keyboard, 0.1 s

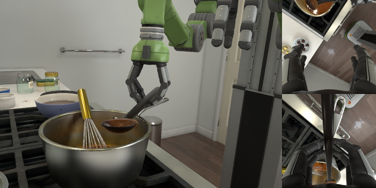R 25 148 594, -1 100 -3, 96 0 -27, 17, tips 18 -17 146, 18 16 146, -18 16 146, -18 -18 146. L 160 -5 407, -4 100 -1, 44 3 90, 126, tips 18 74 147, 18 -74 147, -18 -74 147, -18 74 147. Camera 278, 1 23 97, 100 -5 0

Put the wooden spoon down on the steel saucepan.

R> f3 s1 x15
